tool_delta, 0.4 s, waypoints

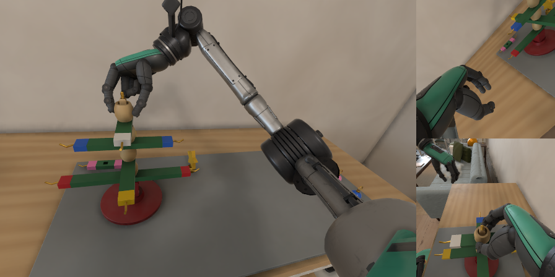R -148 178 368, -5 83 -55, -99 1 11, 29, tips 15 23 124, 23 67 126, 6 67 126, -10 42 57, -22 42 51. L -399 214 143, 0 100 0, 4 0 -100, 26, tips 15 -27 124, 24 -67 125, 6 -68 125, -10 -40 66, -22 -39 60. Base. Head -34 21. Camera 460, 7 53 85, 99 -13 0

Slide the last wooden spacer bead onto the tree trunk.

R498500502500500500485t500505499i500497499m500498499r500500500l501499501 L500500500500500500501t500501501i500500500r500500500l500500500 B500500500 E500500
